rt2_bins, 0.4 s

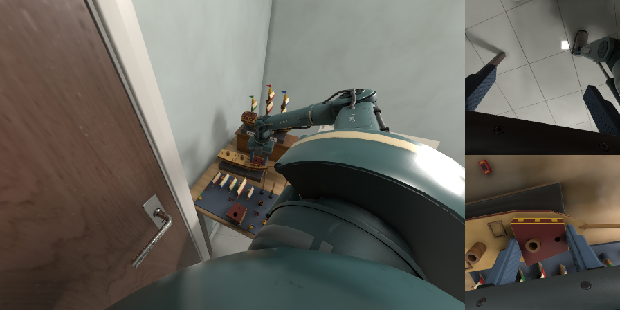R 354 -565 96, 0 1 -100, -95 -30 0, 54. L 76 426 76, -1 1 -100, -1 -100 -1, 110. Base. Head -49 41. Camera 84 -63 626, 49 -57 -66, -75 -66 0

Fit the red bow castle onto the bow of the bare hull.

0 128 128 128 128 128 128 94 128 128 128 128 128 128 0 128 128 128 128 128
